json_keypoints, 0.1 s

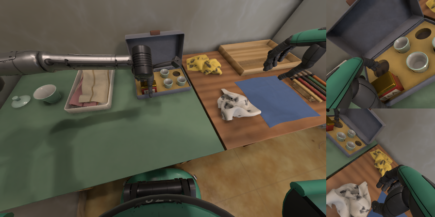R 433 -372 208, 0 0 -100, 93 37 0, 30, tips 15 24 124, 21 69 126, 4 70 125, -13 70 121, -28 72 109. L 542 31 56, 2 1 -100, -99 -16 -2, 96, tips 15 12 123, 24 -106 124, 6 -106 125, -10 -40 65, -21 -40 59. Base. Head -4 44. Camera 181 -6 422, 53 -5 -85, -7 -100 2
{"right": {"points": [432.2, -372.0, 327.5, 409.4, -381.7, 207.5, 456.0, -363.3, 207.6], "thumb": [14.7, 24.2, 124.1], "index": [21.1, 69.1, 125.5], "middle": [3.9, 69.6, 125.3], "ring": [-12.9, 69.9, 121.2], "little": [-27.5, 71.8, 108.9]}, "left": {"points": [539.8, 30.3, 175.6, 485.2, 22.0, 54.3, 599.7, 40.8, 57.1], "thumb": [14.8, 12.0, 122.9], "index": [23.5, -106.2, 124.1], "middle": [6.1, -105.8, 125.0], "ring": [-9.8, -40.2, 65.5], "little": [-21.1, -39.6, 59.1]}, "base": [0.0, 0.0, 0.000], "head": [-0.069, 0.768]}

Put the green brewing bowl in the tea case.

{"right": {"points": [432.2, -372.0, 327.6, 409.2, -381.8, 207.5, 456.2, -363.2, 207.6], "index": [21.0, 69.0, 125.8], "middle": [3.9, 69.7, 125.3], "little": [-27.5, 71.9, 108.9]}, "left": {"points": [540.0, 30.2, 177.3, 485.5, 21.9, 55.9, 599.9, 40.7, 58.7], "thumb": [14.8, 12.1, 122.9], "index": [23.5, -106.3, 123.8], "middle": [6.0, -106.0, 125.0], "ring": [-9.8, -40.0, 66.3], "little": [-21.7, -39.5, 58.5]}, "base": [0.1, 0.1, 0.000], "head": [-0.066, 0.768]}
